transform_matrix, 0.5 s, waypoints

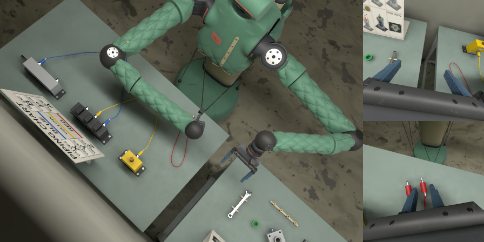R 529 131 22, -43 -21 -88, -44 90 0, 31. L 650 427 207, 70 -7 -71, -9 -100 0, 110. Camera 1049 240 1634, -28 -9 -95, -63 77 11
right matrix: -0.786 -0.441 -0.434 0.529 -0.385 0.898 -0.215 0.131 0.484 -0.002 -0.875 0.022; gripper: 0.031
left matrix: 0.704 -0.091 0.704 0.650 -0.062 -0.996 -0.067 0.427 0.708 0.003 -0.707 0.207; gripper: 0.110

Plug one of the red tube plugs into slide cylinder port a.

right matrix: -0.785 -0.441 -0.434 0.525 -0.386 0.897 -0.214 0.129 0.484 -0.001 -0.875 0.016
left matrix: 0.704 -0.090 0.705 0.651 -0.061 -0.996 -0.067 0.428 0.708 0.004 -0.706 0.208
